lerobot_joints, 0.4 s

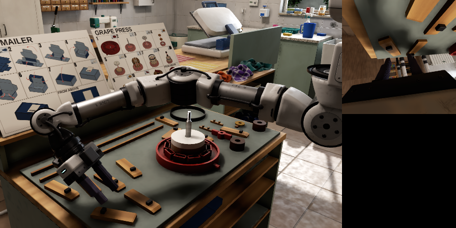R joints -7 94 -105 61 -48 110 -132, 622 334 948, -64 -26 -72, 37 -93 1, 44. Torso joints 673. Base. Camera 94 712 1412, 61 -70 -37, -75 -66 2
{"j1.pos": -7.3, "j2.pos": 94.2, "j3.pos": -104.8, "j4.pos": 61.2, "j5.pos": -47.8, "j6.pos": 110.5, "j7.pos": -132.2, "grip.pos": 40, "t1.pos": 673.2, "forward.pos": 0.0, "left.pos": 0.0, "turn_left.pos": 0.0}

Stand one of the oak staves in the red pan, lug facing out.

{"j1.pos": -14.0, "j2.pos": 94.0, "j3.pos": -108.1, "j4.pos": 53.6, "j5.pos": -47.7, "j6.pos": 113.2, "j7.pos": -139.1, "grip.pos": 40, "t1.pos": 675.9, "forward.pos": 0.1, "left.pos": 0.0, "turn_left.pos": 0.0}
